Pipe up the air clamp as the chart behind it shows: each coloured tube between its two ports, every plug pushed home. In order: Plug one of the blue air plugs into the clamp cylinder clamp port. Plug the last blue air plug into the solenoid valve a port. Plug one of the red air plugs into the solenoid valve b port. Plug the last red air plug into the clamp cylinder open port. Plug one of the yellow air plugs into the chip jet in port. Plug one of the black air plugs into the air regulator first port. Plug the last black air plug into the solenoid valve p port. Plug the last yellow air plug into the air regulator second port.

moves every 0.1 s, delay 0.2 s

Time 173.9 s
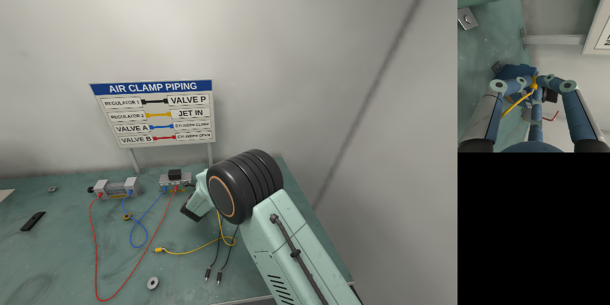C538 R484647395517533593556419518010t500489645i510507645m491513646e507557299 E493538

R521497471501497507500t500504498i499500500m503495498
R527501467501497508500t500505498i498499500m503495498
R528502468501497509500i497499499m504494497
R531504473501498509500t500506497i496498497m505493496
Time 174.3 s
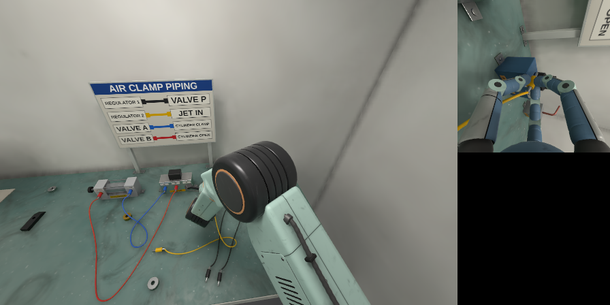C538 R489645387512533593560423519009t500486646i508504644m490509646e511550296 E493538

R535505478501498508500m506494496
R539506487500498508500t500505498i498499499m505495497
R541508494500498507500t500504498i499500500m503496498
R542509500501498506500
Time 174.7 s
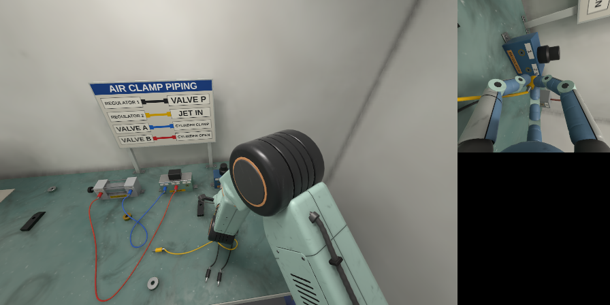C538 R502646374504533594569431521008t500485646i507504644m490509646e518544295 E493538

R542509502501498506500
R542509503500498506500
R542509503500498506500
R543509503500498506500
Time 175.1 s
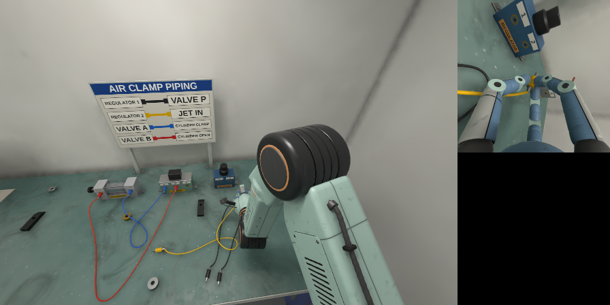C538 R520650373497532595575439523009t500485646i508504644m490509646e529544300 E493538

R542508503500498506500
R541508503501498506500
R540509502501498506500
R531506502500499504500
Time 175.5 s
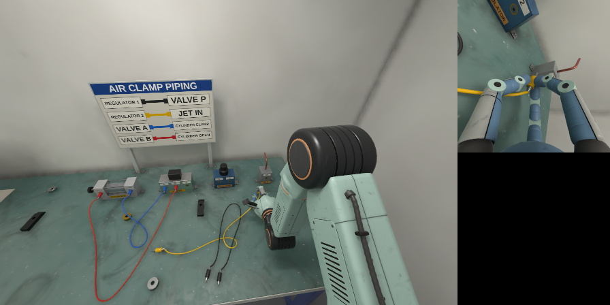C538 R538654374491532594580446526009t500485646i508504644m490509646e544547306 E493538

R520504502500500503500
R510502501
R504501500
R502500500
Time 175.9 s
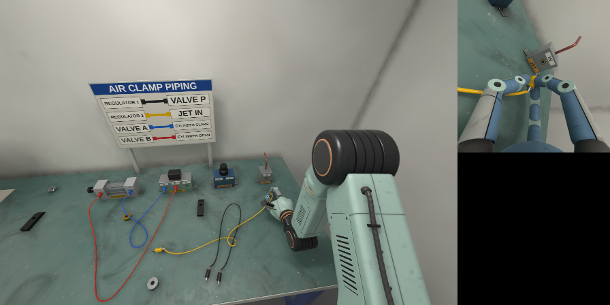C538 R551656375487530594583452527009t500485646i508504644m490509646e556551309 E493538

hold
hold
hold
hold
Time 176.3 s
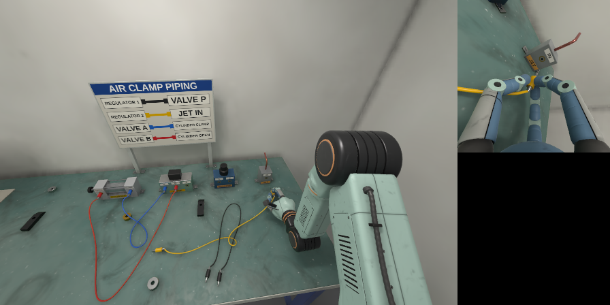C538 R553657375487530594583452527009t500485646i508504644m490509646e557551310 E493538

R498499510497501500500
R496499520494503500500
R494498525492504500500i498499499m505496498
R494497525492504500500t500505498i497498498m505495497
R495496523493504500500t500506498m506495497
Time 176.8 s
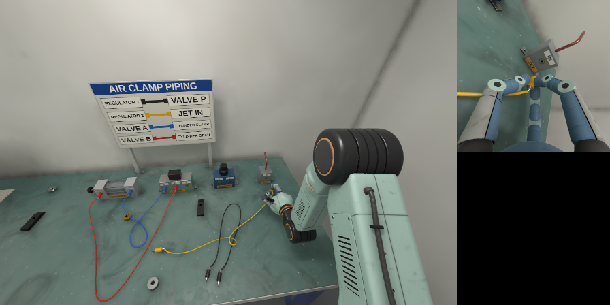C538 R552657380490535593584453527009t500485646i508504644m490509646e555549308 E493538

R496497519494503500500i496498497m506495496
R497499513t500505498i498499499m505495497
R499500508t500504498i499500500m504496498
R500501504m503496498
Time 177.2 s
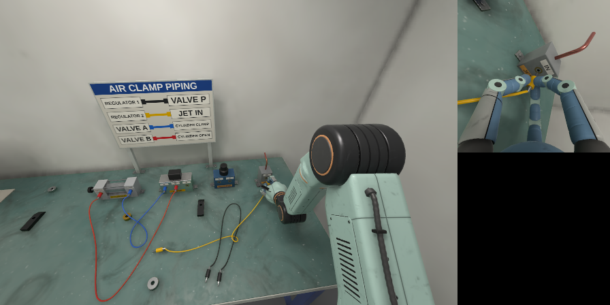C538 R550656390494544589586456527008t500486647i507504644m490509646e551546306 E493538

R501501503
R500501503i498499499
R500501503
R500500502
